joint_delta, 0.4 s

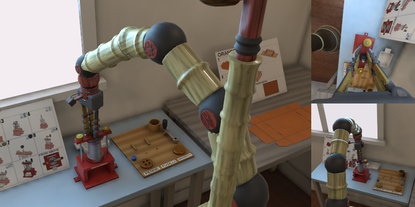R joints -2 25 26 75 0 54 89, 691 23 225, 0 0 -100, 100 5 0, 26. Torso joints 272. Camera -304 641 1118, 61 -57 -55, -67 -74 3

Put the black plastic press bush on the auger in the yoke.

R500502502500500496500474
